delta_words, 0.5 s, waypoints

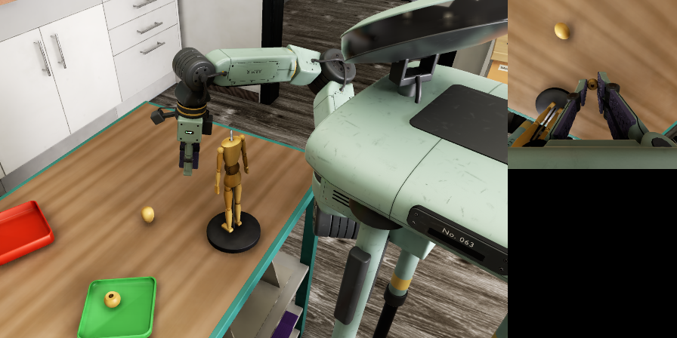R -146 626 804, -12 99 -1, -4 0 100, 17. Base. Camera 741, 1 62 78, 100 -1 0

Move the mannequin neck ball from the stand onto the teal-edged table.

R left 25 down 81 away 7 cw 9 close 8 B500500500
